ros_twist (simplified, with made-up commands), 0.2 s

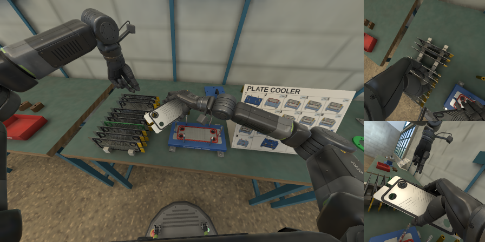R 489 19 176, 25 57 -78, 55 58 60, 84, tips 18 -10 123, 23 95 127, 3 83 126, -14 82 123, -28 96 106. L 553 174 242, -20 -46 -87, -55 -68 49, 19, tips 15 -30 125, 23 -64 126, 6 -64 125, -10 -40 66, -21 -40 59. Base. Head -3 46. Camera 91 -4 538, 67 -3 -75, -5 -100 0

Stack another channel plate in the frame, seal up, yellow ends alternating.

right_twist: {linear: {x: -0.020, y: -0.074, z: -0.031}, angular: {x: -0.26, y: 0.29, z: -0.54}}
right_gripper: {position: 0.069}
right_thumb: {thumb_x: 0.000, thumb_y: 0.000, thumb_z: 0.000}
right_index: {index_x: 0.000, index_y: 0.000, index_z: 0.000}
right_middle: {middle_x: 0.000, middle_y: 0.000, middle_z: 0.000}
right_ring: {ring_x: 0.000, ring_y: 0.000, ring_z: 0.000}
right_little: {little_x: 0.000, little_y: 0.000, little_z: 0.000}
left_twist: {linear: {x: 0.102, y: 0.052, z: -0.049}, angular: {x: 0.20, y: -0.28, z: -0.68}}
left_gripper: {position: 0.019}
left_thumb: {thumb_x: 0.000, thumb_y: 0.000, thumb_z: 0.000}
left_index: {index_x: 0.000, index_y: 0.000, index_z: 0.000}
left_middle: {middle_x: 0.000, middle_y: 0.000, middle_z: 0.000}
left_ring: {ring_x: 0.000, ring_y: 0.000, ring_z: 0.000}
left_little: {little_x: 0.000, little_y: 0.000, little_z: 0.000}
cmd_vel: {linear: {x: 0.000, y: 0.000}, angular: {z: 0.00}}
head: {pan: 0.00, tilt: 0.00}
